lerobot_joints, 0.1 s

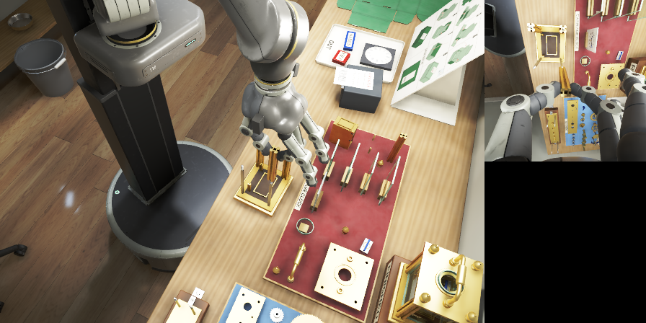R joints 22 16 19 115 -19 54 -27, 546 -37 265, 8 2 -100, 97 22 8, 10, tips 0 -18 175, 30 94 176, 0 15 178, -30 94 176. Torso joints 871. Base. Camera 799 -410 885, -38 41 -83, 75 66 -1
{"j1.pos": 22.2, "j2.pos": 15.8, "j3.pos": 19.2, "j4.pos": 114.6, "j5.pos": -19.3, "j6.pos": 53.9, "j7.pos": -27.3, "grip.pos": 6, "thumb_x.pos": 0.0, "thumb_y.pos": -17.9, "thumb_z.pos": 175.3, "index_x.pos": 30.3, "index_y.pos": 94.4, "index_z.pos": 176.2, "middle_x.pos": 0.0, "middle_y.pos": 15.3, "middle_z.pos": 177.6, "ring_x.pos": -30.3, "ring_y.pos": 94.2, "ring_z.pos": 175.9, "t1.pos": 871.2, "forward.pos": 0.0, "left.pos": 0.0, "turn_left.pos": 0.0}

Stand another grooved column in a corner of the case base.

{"j1.pos": 22.1, "j2.pos": 16.2, "j3.pos": 19.1, "j4.pos": 114.8, "j5.pos": -19.3, "j6.pos": 53.1, "j7.pos": -26.9, "grip.pos": 0, "thumb_x.pos": 0.0, "thumb_y.pos": 4.4, "thumb_z.pos": 165.2, "index_x.pos": 30.3, "index_y.pos": 94.0, "index_z.pos": 176.4, "middle_x.pos": 0.0, "middle_y.pos": -18.4, "middle_z.pos": 159.4, "ring_x.pos": -30.3, "ring_y.pos": 94.2, "ring_z.pos": 175.8, "t1.pos": 871.3, "forward.pos": -0.1, "left.pos": 0.0, "turn_left.pos": 0.0}
